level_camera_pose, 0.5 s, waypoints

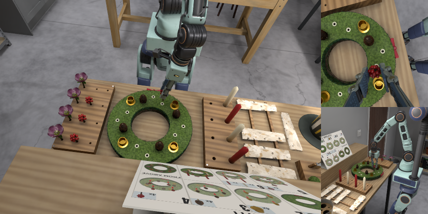R 59 612 487, -21 98 2, 7 0 100, 29. Base. Camera 716, 6 83 55, 100 -7 0
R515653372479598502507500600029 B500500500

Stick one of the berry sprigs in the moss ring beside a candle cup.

R515662371480598501507500600023
